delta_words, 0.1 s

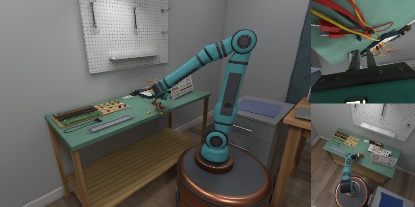R 29 438 1337, 5 55 83, -94 -25 22, 19. Base. Camera 1252, -1 34 94, 100 2 0

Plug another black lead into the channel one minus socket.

R left 4 down 19 away 1 tipnear 1 cw 1 tipright 2 B500500500
